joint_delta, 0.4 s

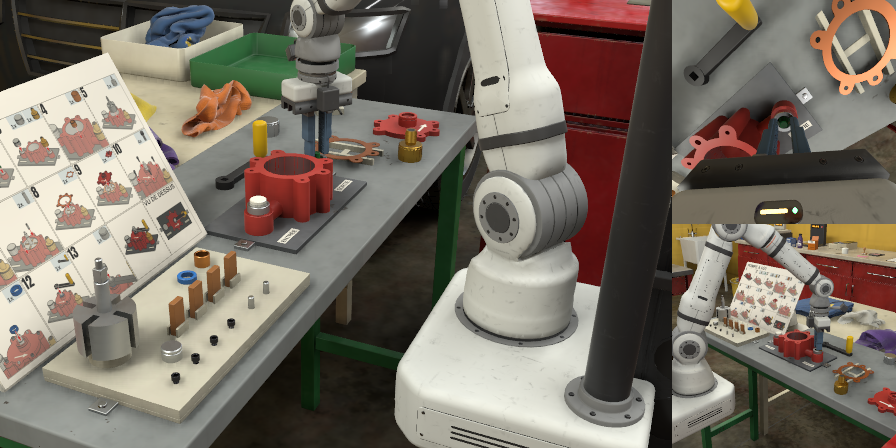R joints 29 17 114 0 50 5, 461 -219 51, 0 0 -100, -55 -83 0, 17. Torso joints 441. Camera -95 989 558, 35 -83 -44, -92 -40 1

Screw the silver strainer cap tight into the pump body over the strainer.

R517534378500587466539
